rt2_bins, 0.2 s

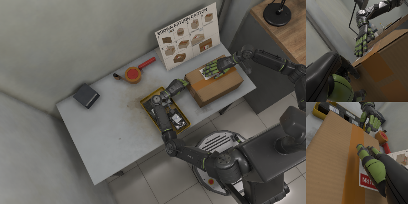R 514 -115 117, 3 7 -100, 26 96 7, 29, tips 55 104 74, 27 143 97, 4 152 103, -18 145 97, -40 123 85. L 544 110 105, 12 -70 -71, -13 70 -70, 14, tips 15 -26 124, 15 -67 125, 7 -44 74, -10 -41 66, -21 -40 59. Base. Camera 147 449 1482, 28 -8 -96, -46 -89 -6

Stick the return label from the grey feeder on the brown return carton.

0 128 127 142 128 128 128 182 128 128 128 128 128 128 128 128 128 128 128 128 128 128 128 128 141 140 128 128 128 129 128 134 128 129 116 126 128 128 128 128 128 128 128 128 128 128 128 128
